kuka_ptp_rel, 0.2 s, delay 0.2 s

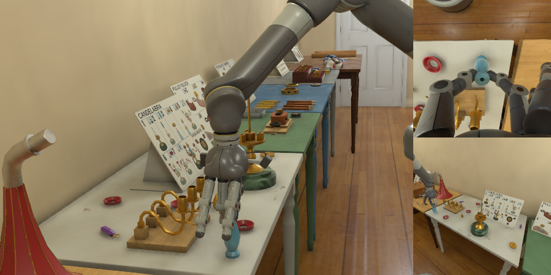R joints -43 48 12 85 -27 57 -63, 456 488 902, 0 0 -100, -27 96 0, 16, tips 0 -21 176, 30 119 162, 0 18 178, -30 119 162. Torso joints 792. Base. Camera -197 1432 1374, 58 -78 -24, -81 -59 -5

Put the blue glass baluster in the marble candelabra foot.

PTP_REL {A1 0.04, A2 -1.05, A3 0.16, A4 -0.24, A5 -0.21, A6 1.53, A7 -0.60}
GRIP(0.9)
SET_index({index_x 0.0, index_y -4.7, index_z 2.5})
SET_ring({ring_x 0.0, ring_y -4.7, ring_z 2.5})
